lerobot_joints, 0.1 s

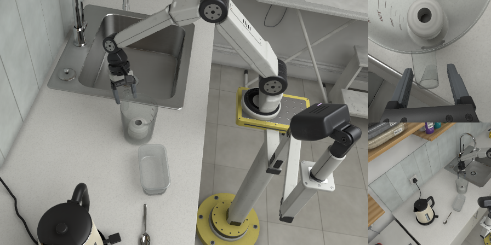R joints 2 42 89 22 69 39, 569 53 1005, -28 36 -89, 79 62 0, 52. Camera 404 868 1941, -3 -62 -78, -99 -11 13
{"j1.pos": 1.6, "j2.pos": 42.0, "j3.pos": 88.8, "j4.pos": 22.2, "j5.pos": 68.7, "j6.pos": 38.6, "grip.pos": 76}

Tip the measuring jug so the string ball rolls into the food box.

{"j1.pos": 1.3, "j2.pos": 42.5, "j3.pos": 89.5, "j4.pos": 22.5, "j5.pos": 67.4, "j6.pos": 38.4, "grip.pos": 76}
